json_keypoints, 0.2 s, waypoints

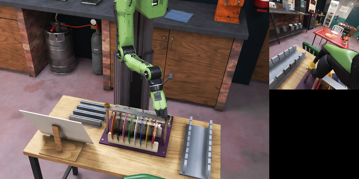R 570 -194 999, 15 27 -95, 87 -50 0, 8, tips 11 31 123, 15 64 125, 6 45 63, -11 43 55. Base. Camera 1400 -866 1956, -69 40 -60, 48 88 4
{"arm": {"points": [551.8, -226.2, 1112.8, 557.5, -187.1, 998.6, 582.1, -201.2, 998.5], "thumb": [11.4, 31.3, 123.2], "index": [15.0, 64.0, 125.4], "middle": [6.4, 45.3, 62.6], "ring": [-10.8, 43.2, 55.3]}, "base": [0.0, 0.0, 0.000]}

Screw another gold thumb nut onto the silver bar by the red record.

{"arm": {"points": [554.1, -223.3, 1113.1, 559.3, -182.9, 999.1, 586.0, -198.4, 999.0], "thumb": [12.8, 28.7, 123.1], "index": [15.4, 66.5, 125.4], "middle": [6.3, 45.4, 62.7]}}
